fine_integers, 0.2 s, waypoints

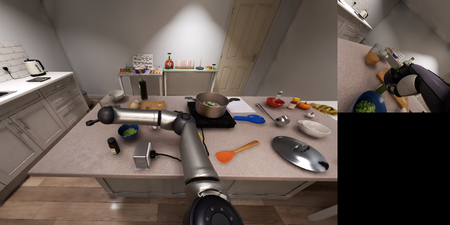R 644 -276 1085, 35 -19 -92, 71 -59 39, 0, tips 14 35 104, 17 47 105, 3 42 105, -10 45 101. Base. Head -51 35. Camera 106 -71 1468, 51 -64 -58, -78 -63 0
64361,-27586,108480,25149,12076,3352,0,1397,3544,10356,1713,4698,10474,337,4162,10506,-986,4472,10084,0,0,0,-8954,6184

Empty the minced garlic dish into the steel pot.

67666,-21651,104945,24643,12986,2923,0,1044,6995,8044,1574,2178,8991,491,2466,9310,-940,4197,9965,-2,-9,1,-8948,6182
